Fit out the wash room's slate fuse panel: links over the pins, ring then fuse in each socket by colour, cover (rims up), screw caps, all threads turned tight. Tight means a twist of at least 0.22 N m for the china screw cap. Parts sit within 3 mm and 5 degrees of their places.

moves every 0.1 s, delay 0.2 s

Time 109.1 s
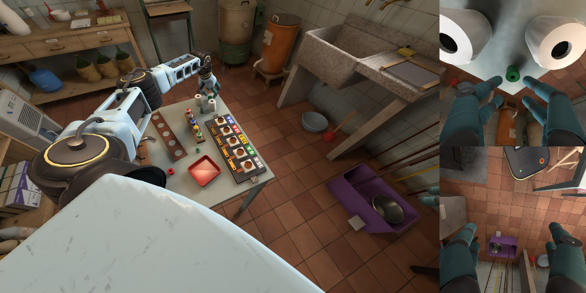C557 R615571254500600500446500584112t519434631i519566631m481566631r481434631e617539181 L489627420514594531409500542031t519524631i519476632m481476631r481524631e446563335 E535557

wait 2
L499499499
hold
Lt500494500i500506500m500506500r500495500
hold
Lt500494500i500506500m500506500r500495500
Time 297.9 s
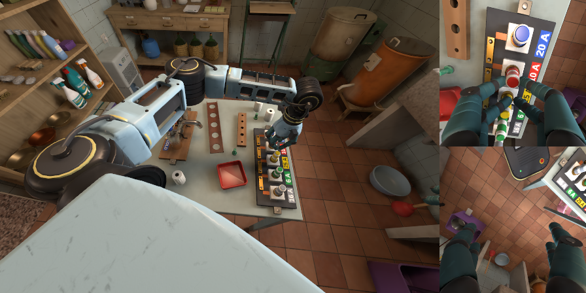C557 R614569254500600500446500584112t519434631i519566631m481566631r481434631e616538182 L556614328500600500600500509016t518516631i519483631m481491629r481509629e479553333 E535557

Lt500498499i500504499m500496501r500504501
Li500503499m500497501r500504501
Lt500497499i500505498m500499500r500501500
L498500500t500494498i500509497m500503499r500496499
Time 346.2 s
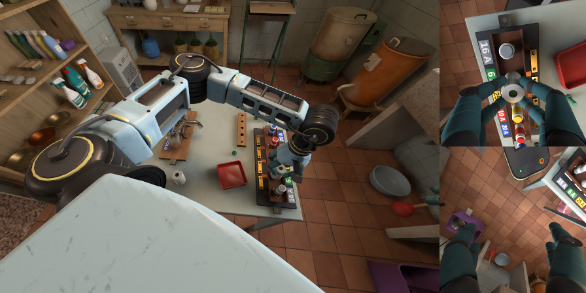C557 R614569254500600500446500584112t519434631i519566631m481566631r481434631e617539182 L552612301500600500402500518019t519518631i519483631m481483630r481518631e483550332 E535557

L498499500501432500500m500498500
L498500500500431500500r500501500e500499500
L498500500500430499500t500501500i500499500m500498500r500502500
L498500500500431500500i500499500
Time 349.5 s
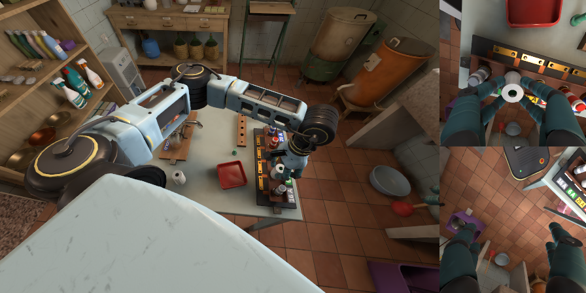C557 R614570254500600500446500584112t519434631i519566631m481566631r481434631e617539182 L552612301500600500483500598022t518519631i519481631m481482631r481518631e482555332 E535557

Li500515494r500484494
L498499499500502500500i500515494r500486494
L498499499500512500500
L498499499500525500500
L498499499500542499500
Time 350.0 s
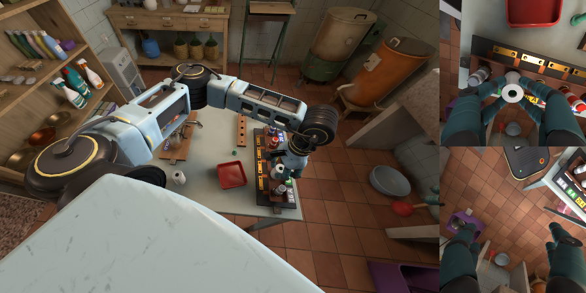C557 R614570254500600500446500584112t519434631i519566631m481566631r481434631e617539182 L552612301500600500484500599018t519517630i519482631m481484630r481516630e482555332 E535557

L498499499500555499500
L498499500500563500500
L499499500500566500500
L499499500500567500500
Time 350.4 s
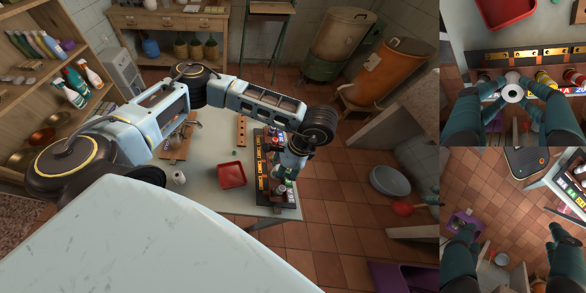C557 R614570254500600500446500584112t519434631i519566631m481566631r481434631e616539182 L552612301500600500535500593018t519517630i519483630m481484630r481516630e482554332 E535557

L498499500500567500500
L498499500500567500500
L498499500500567500500
L498499500499567500500
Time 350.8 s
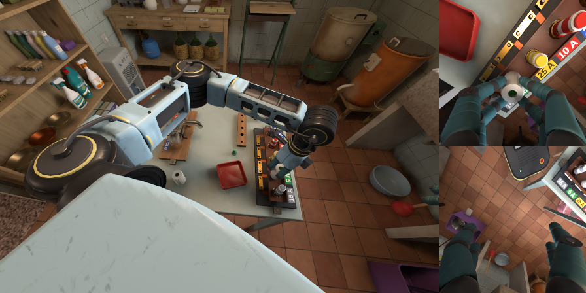C557 R614570254500600500446500584112t519434631i519566631m481566631r481434631e617539182 L552612301500600500592500538018t519517630i519483630m481484630r481516630e483553332 E535557

L498499500499567500500
L499499500500567499500
L499499500500567499500
L499499500500567499500
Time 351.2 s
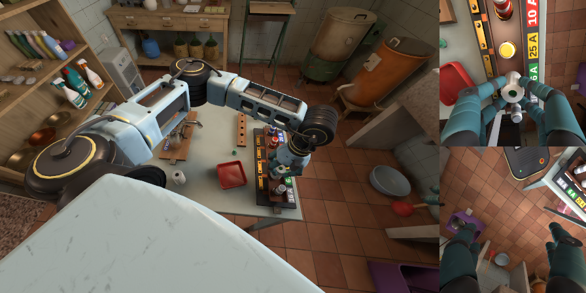C557 R614570255500600500446500584112t519434631i519566631m481566631r481434631e616539182 L552612301500600500587500450018t519517630i519483630m481484630r481516630e482552332 E535557

L499499500500567500500
L499499500500567500500
L499499500500567500500
L499499500500567500500
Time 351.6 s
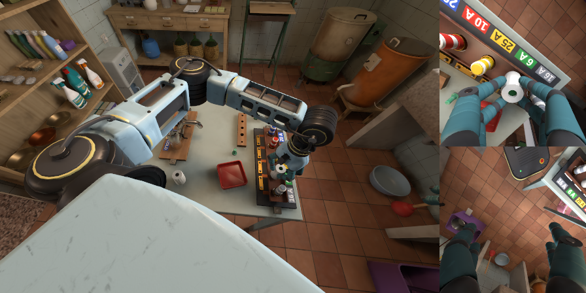C557 R614570255500600500446500584112t519434631i519566631m481566631r481434631e617539182 L552612301500600500523500403018t519517630i519483630m481484630r481516630e483551332 E535557

L499499500500567500500
L499499500499566500500
L499499500499563500500
L499499500500544500500
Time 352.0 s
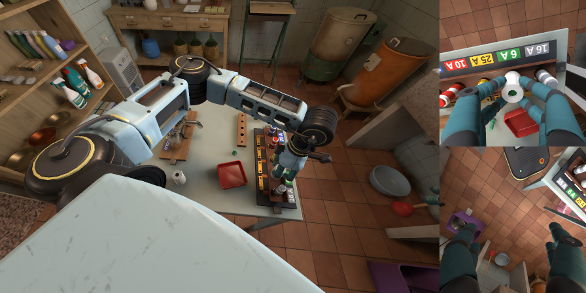C557 R615570254500600500446500584112t519434631i519566631m481566631r481434631e617539182 L552612301500600500453500412018t519517630i519483630m481484630r481516630e483551332 E535557

L499499499500523500500
hold
hold
hold
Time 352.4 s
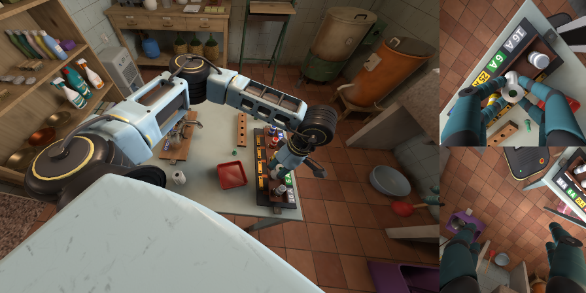C557 R615570254500600500446500584112t519434631i519566631m481566631r481434631e617539182 L552612301500600500418500443016t520516630i519483630m481486630r481515630e483550332 E535557

L499498499500513500500
L499498499500522500500
L499499499500521500500i501515495m501512496r501487495
Lt498493498i501515494m501511496r501487495
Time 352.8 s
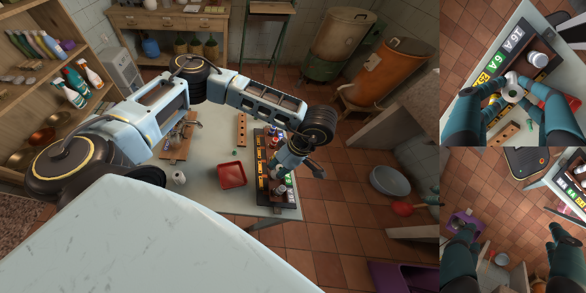C557 R614570254500600500446500584112t519434631i519566631m481566631r481434631e617539182 L552612301500600500414500449016t520515630i519483630m481486630r481515630e483550332 E535557

hold
Li501515494m501511496r501486495
Li501515494m501511496r501486495
Lt499495498i501511496m501508497r501490496
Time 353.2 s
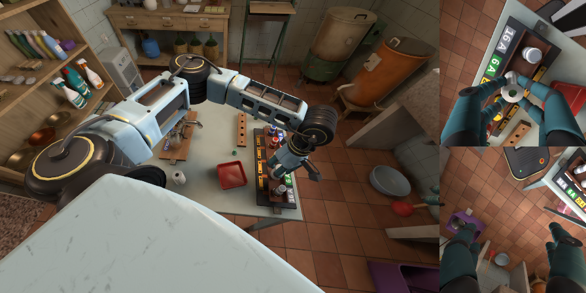C557 R614570254500600500446500584112t519434631i519566631m481566631r481434631e617539182 L552612301500600500408500461017t520515630i519482631m481486630r481516630e483550332 E535557

Lt499498500i500504499m500503499r500496499
Lt500501500i500499500m500499500r500501500
Lt500503500i500497500m500497500r500503500
Lt499505500i500495500m500495500r500505500
Lt499509500i500492500m500490500r500508500
L499499499t498509500i500495500m500489500r500508500
Lt499505500r500505500
L498498500t499501501m500497501
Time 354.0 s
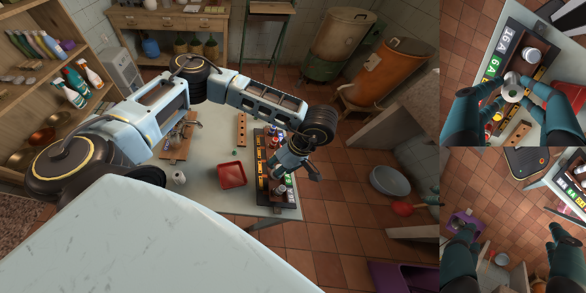C557 R614570254500600500446500584112t519434631i519566631m481566631r481434631e617539182 L552612301500600500407500462030t520523630i519476631m481479630r481522631e483550332 E535557

L498494500m500500501
L497488501
L494480506500495500500m500501500
L489475513500490500500
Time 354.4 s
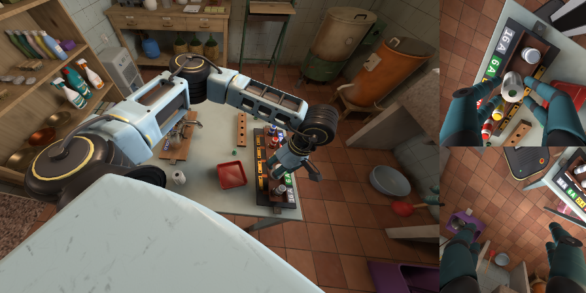C557 R614570254500600500446500584112t519434631i519566631m481566631r481434631e617539182 L552611301500600500407500462034t519525631i519475631m481474631r481526631e482549332 E535557

L481474524500481500500
L473476534500474500500e466486511
L466482543500467500500
L463486549500463500500
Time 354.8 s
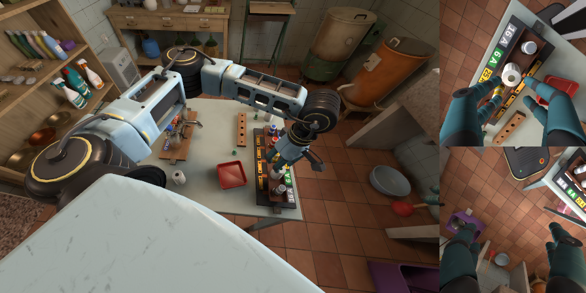C557 R614570255500600500446500584112t519434631i519566631m481566631r481434631e616539182 L548603307500600500414500449034t518525631i519475631m481474631r481526631e475545335 E535557

L461489551500460501500
L460489552501460501500
L460490552501460501500
L460490551501460500500
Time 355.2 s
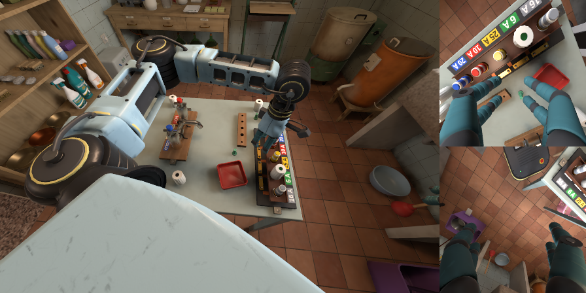C557 R615570254500600500446500584112t519434631i519566631m481566631r481434631e617539182 L534597326500600499450500413034t518525631i519475631m481474631r481526631e458543338 E535557

L460490551500459500500
L459490552500460501500
L459490551500460501500
L459491551501460501500
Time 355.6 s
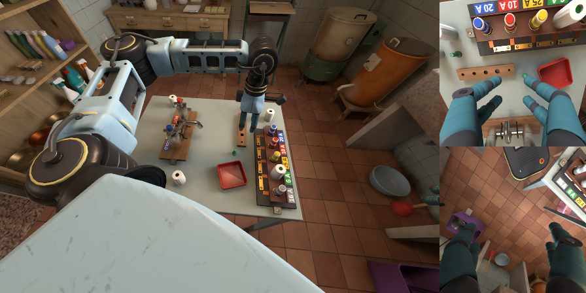C557 R615570254500600500446500584112t519434631i519566631m481566631r481434631e617539182 L522594342501600499492499400034t518525631i519475631m481474631r481526631e444543337 E535557

L457493549501460501500e474497493
L455494547501461501500e477497493
L452496544501462500500e476499492
L450498542501462501500e478502492
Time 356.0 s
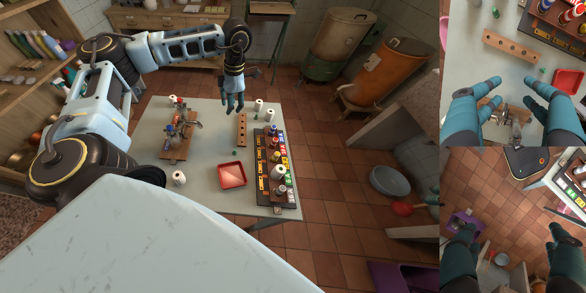C557 R615570254500600500446500584112t519434631i519566631m481566631r481434631e617539182 L507591360500600499540499408034t518525631i519475631m481474631r481526631e434542335 E535557

L448499540501462501500e480502492
L447500539501462501500e482502492
L446500537501463501500e485500493
L446500536501463501500
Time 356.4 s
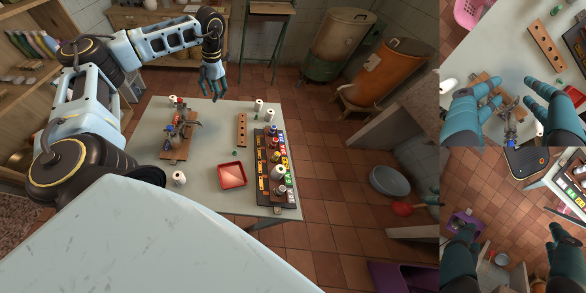C557 R615570254500600500446500584112t519434631i519566631m481566631r481434631e617539182 L490591375500600499577499436034t518525631i519475631m481474631r481526631e426543332 E535557

L445501534500463500500
L445503532500464500500
L447510530501465501500
L449518527501467501500
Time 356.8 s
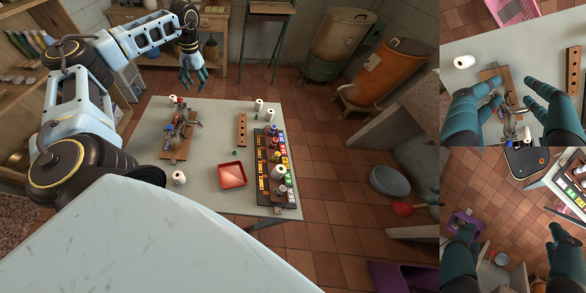C557 R615569254500600500446500584112t519434631i519566631m481566631r481434631e617539182 L471591388501600499597499477034t518525631i519475631m481474631r481526631e422543329 E535557

L453529523501470501500
L457537520501473501500
L462540516501477501500
L468537514501480501500
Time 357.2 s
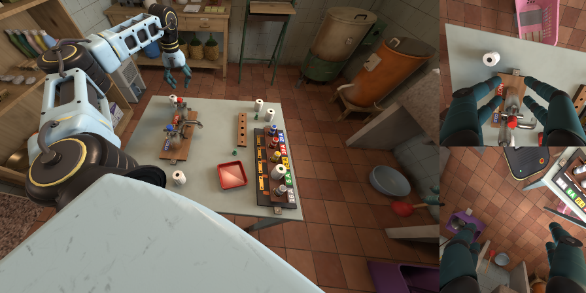C557 R615569254500600500446500584112t519434631i519566631m481566631r481434631e617539182 L453598398501600499599499517034t518525631i519475631m481474631r481526631e421546329 E535557

L476528510501485501500
L485520506501490501500
L492511502
hold
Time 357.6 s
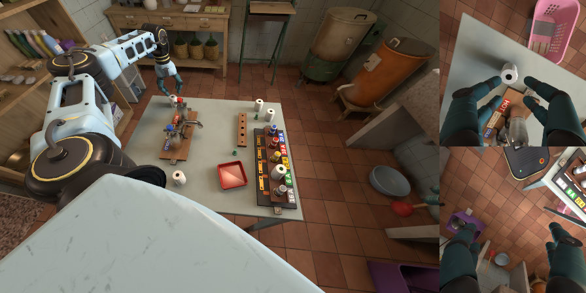C557 R615569254500600500446500584112t519434631i519566631m481566631r481434631e617539182 L442610403501600499592500540034t518525631i519475631m481474631r481526631e422549329 E535557

hold
L500499499
hold
hold
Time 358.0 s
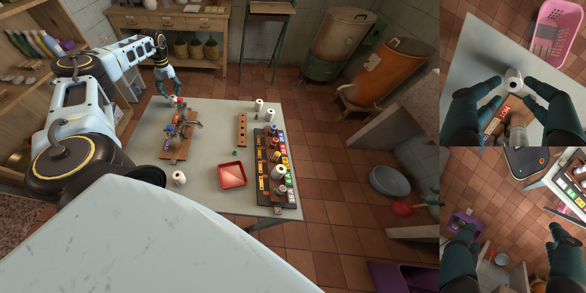C557 R615569254500600500446500584112t519434631i519566631m481566631r481434631e617539182 L441612403500600500591500542034t518525631i519475631m481474631r481526631e422549329 E535557

hold
hold
hold
L502499498
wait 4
